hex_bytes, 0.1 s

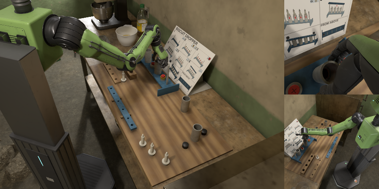R 105 818 1223, -24 95 22, 80 32 -52, 54, tips 15 12 124, 24 81 125, 6 81 125, -10 40 64. Base. Camera 969, 0 66 75, 100 0 0

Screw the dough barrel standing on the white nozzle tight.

80A7FF8017CA6D358470A800800800800800800800800800800800800800800800
